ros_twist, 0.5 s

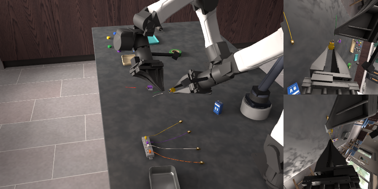R 349 -16 103, -19 71 -67, -47 54 70, 2. L 301 -21 91, 62 -43 -66, 18 -74 65, 16. Camera 459 740 599, -5 -82 -57, -100 5 1

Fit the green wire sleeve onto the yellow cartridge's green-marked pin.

right_twist: {linear: {x: -0.010, y: 0.001, z: 0.000}, angular: {x: 0.01, y: -0.02, z: 0.00}}
right_gripper: {position: 0.000}
left_twist: {linear: {x: 0.000, y: 0.000, z: 0.000}, angular: {x: 0.00, y: 0.00, z: 0.00}}
left_gripper: {position: 0.013}
